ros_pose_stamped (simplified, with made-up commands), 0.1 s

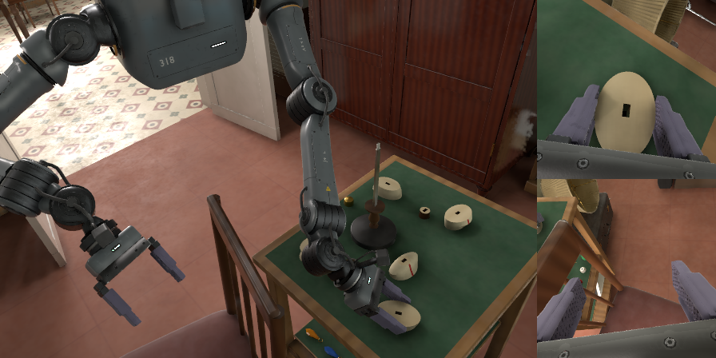R 531 -304 230, 67 30 -68, 41 -91 0, 94. L 701 115 25, 60 48 -64, 63 -78 0, 57. Base. Camera 1032 -280 820, -71 31 -63, 49 86 -12
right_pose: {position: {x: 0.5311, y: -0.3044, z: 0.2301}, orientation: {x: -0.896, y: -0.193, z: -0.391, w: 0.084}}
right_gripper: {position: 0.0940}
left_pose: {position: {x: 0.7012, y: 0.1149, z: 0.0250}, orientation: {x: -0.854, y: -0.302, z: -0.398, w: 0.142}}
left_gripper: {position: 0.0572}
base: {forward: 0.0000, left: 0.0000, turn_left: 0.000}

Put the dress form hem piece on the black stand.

right_pose: {position: {x: 0.5311, y: -0.3044, z: 0.2306}, orientation: {x: -0.896, y: -0.193, z: -0.391, w: 0.084}}
left_pose: {position: {x: 0.7012, y: 0.1149, z: 0.0260}, orientation: {x: -0.855, y: -0.302, z: -0.398, w: 0.141}}
left_gripper: {position: 0.0440}
base: {forward: 0.0000, left: -0.0001, turn_left: 0.000}
